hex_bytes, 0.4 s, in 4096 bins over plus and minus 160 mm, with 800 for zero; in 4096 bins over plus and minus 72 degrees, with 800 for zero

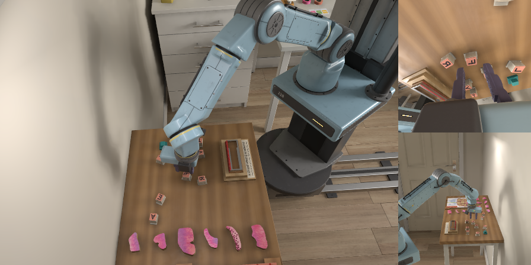R -61 749 436, 1 100 1, -98 1 21, 32. Base. Camera 809, -3 79 61, 100 4 0

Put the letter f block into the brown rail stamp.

7F28038348008008008E4800800800
